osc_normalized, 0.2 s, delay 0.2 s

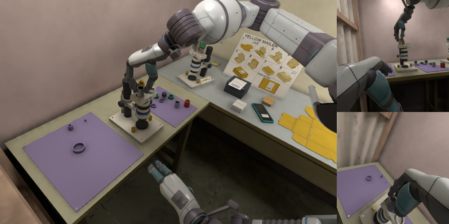R 677 -141 242, 1 1 -100, 98 18 1, 16, tips 21 37 153, 34 72 155, 9 75 154. L 458 18 30, 32 -60 -73, -89 9 -46, 119, tips 21 14 152, 30 -130 154, 6 -130 154. Base. Camera 402 366 636, 22 -72 -65, -91 -39 13

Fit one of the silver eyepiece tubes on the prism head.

[0.000, 0.000, -0.003, 0.000, 0.000, 0.000, 0.98, 0.000, 0.000, 0.000, 0.000, 0.000, 0.000, 0.000, 0.000, 0.000, 0.000, 0.000, 0.000, 0.000, 0.000, 0.000, -1.00, 0.000, 0.000, 0.000, 0.000, 0.000, 0.000, 0.000, 0.000, 0.000, 0.000, 0.000, 0.000]
